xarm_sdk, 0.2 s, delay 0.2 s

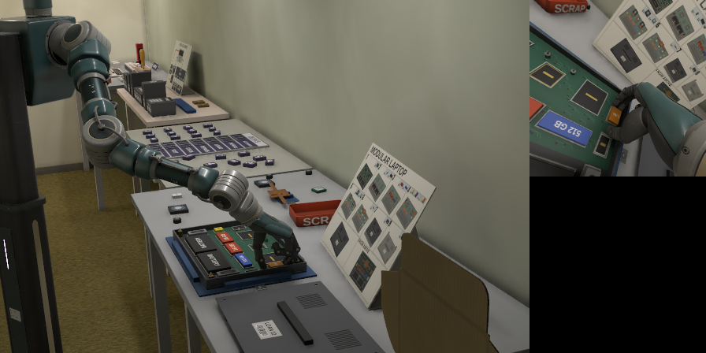R 62 -741 31, 0 0 -100, 82 -58 0, 40, tips 15 18 124, 24 75 125, 7 71 125, -10 40 65, -21 39 59. Base. Camera -1223 -1694 704, 77 58 -28, 59 -80 -4
arm.set_servo_cartesian([62.0, -741.2, 30.7, -180.0, -0.2, 54.8])
arm.set_gripper_position(352)
arm.move_thumb(15.1, 18.4, 124.3)
arm.move_index(23.6, 75.4, 125.3)
arm.move_middle(6.6, 71.1, 124.8)
arm.move_ring(-9.7, 40.3, 65.5)
arm.move_little(-21.4, 39.1, 59.0)
base.move(0.0, 0.0, 0.0)

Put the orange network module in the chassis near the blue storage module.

arm.set_servo_cartesian([69.0, -744.5, 45.3, -182.2, -0.4, 57.9])
arm.set_gripper_position(336)
arm.move_thumb(15.1, 20.5, 124.1)
arm.move_index(23.6, 72.7, 125.3)
arm.move_middle(6.6, 74.2, 125.0)
arm.move_ring(-9.7, 40.2, 66.1)
arm.move_little(-21.2, 39.1, 59.6)
base.move(0.1, -0.2, 0.1)
